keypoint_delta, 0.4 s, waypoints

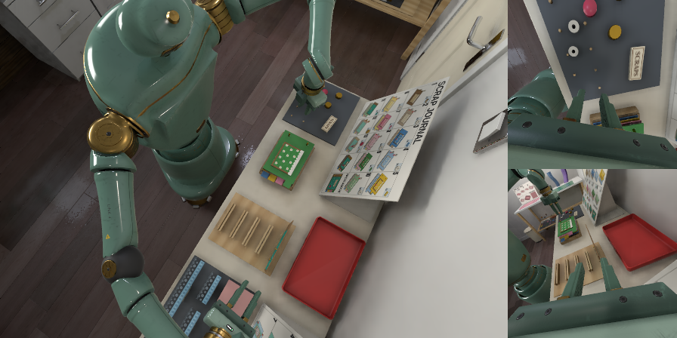R -12 759 -81, 50 48 72, 78 11 -62, 31. L 177 850 506, 0 100 0, 55 0 -83, 28. Base. Camera 920, 0 95 31, 100 0 0

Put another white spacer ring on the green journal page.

R511526500507512491508500491 L523532575491499496509499506 B500500500
